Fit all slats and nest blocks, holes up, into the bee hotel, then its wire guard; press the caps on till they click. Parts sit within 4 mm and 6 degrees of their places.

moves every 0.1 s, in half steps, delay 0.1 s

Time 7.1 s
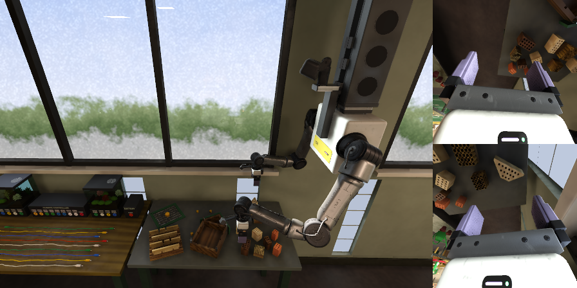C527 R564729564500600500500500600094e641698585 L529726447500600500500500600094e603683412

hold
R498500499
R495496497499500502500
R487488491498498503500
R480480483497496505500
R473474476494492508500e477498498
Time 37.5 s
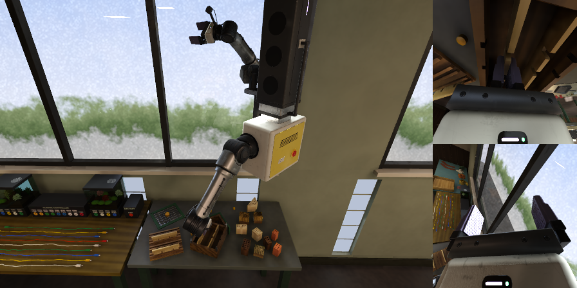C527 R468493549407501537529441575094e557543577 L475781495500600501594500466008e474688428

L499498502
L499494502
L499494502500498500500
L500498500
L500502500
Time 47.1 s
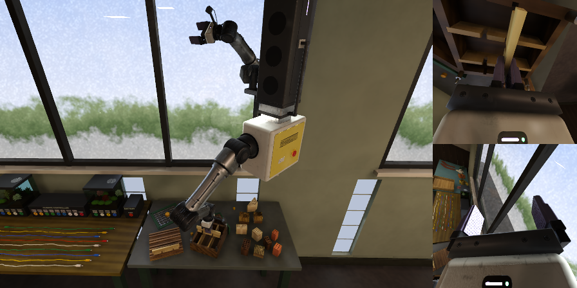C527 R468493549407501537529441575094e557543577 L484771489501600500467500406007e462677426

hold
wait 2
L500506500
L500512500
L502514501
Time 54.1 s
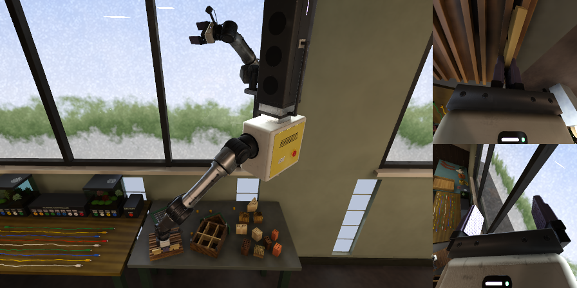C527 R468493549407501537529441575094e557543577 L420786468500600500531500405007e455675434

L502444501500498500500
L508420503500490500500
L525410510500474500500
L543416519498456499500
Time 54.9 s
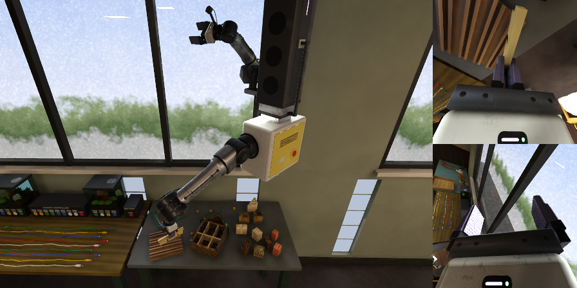C527 R468493549407501536529441575094e557543577 L431761473500600500566500425007e451656420

L564494531500432500500
L564500531500432500500
L565504529501432498500e528538495
L563506528500430500500
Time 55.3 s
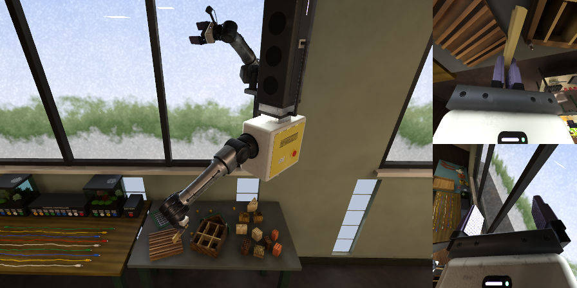C527 R468493549407501537529441575094e557543577 L444760480500600500593500464007e454660419

L565508527500432500500
L562506530500432500500
L565506529500432500500
L565508529500432500500
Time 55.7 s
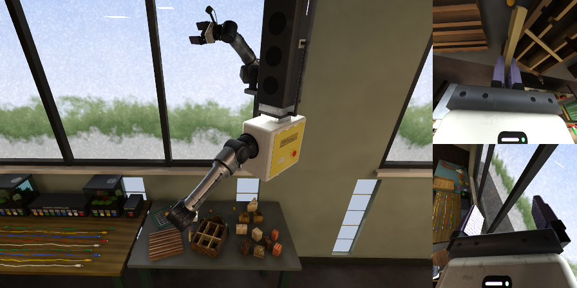C527 R468493549407501537529441575094e557543576 L458761486500600500599500513007e461669418

L565510529500432500500
L562508530500432500500
L563510528500432500500
L563514528500434500500
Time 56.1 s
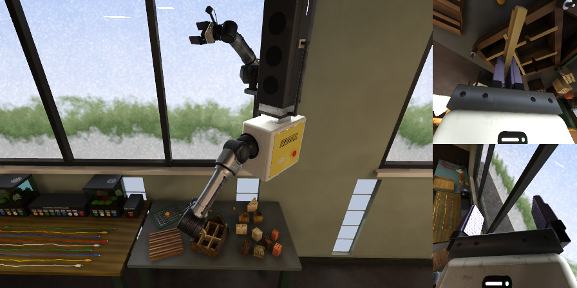C527 R468493549407501536529441575094e557543576 L471763492500600500581500559007e472680419

L562520527500436500500
L557524526502440501500
L542528517502454501500
L526530511500472500500
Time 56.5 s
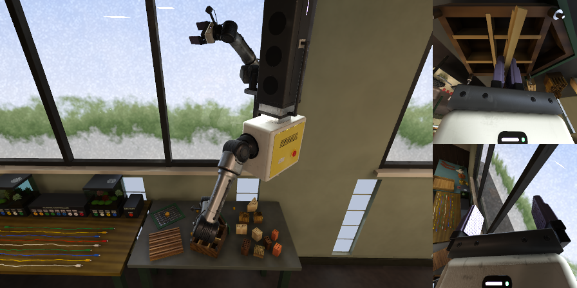C527 R468493549407502536529441575094e557543576 L484766498500600500546500589007e487691422

L511526505500488500500
L503520502
hold
hold
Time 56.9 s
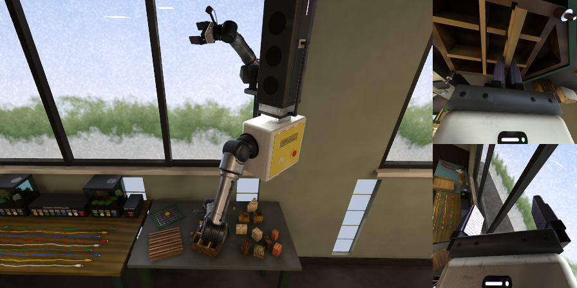C527 R468493549407501537529441575094e557543576 L487772499500600500534500594007e493695424

hold
L500506500
L500512500
L500514500
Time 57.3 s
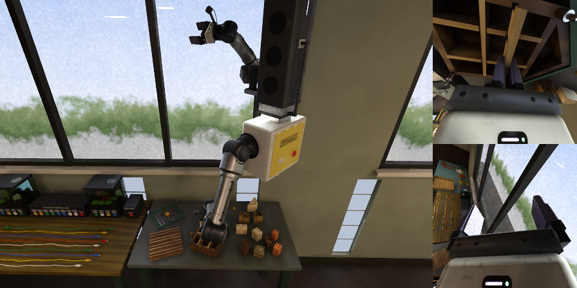C527 R468493549407501537529441575094e557543576 L487773499500600500534500594007e493695424

L500512500
L500516500
L500520500
L500522500
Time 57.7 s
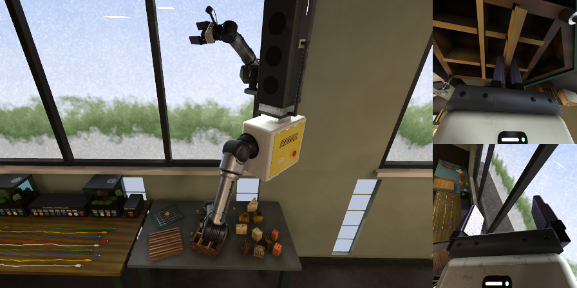C527 R468493549407501537529441575094e557543576 L487776499500600500534500594007e494696425

L500520500
L500516500
L500510500
L500506500
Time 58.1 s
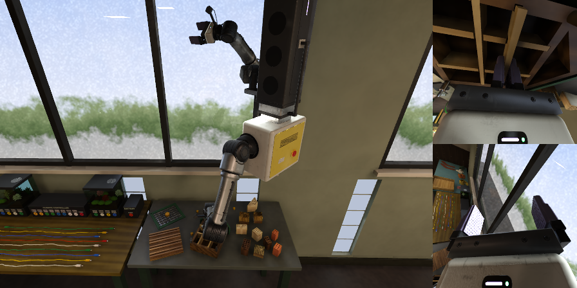C527 R468493549407501537529441575094e557543576 L487780499500600500534500594007e495697427

L500504500
L500504500
L500506500500498500500
hold
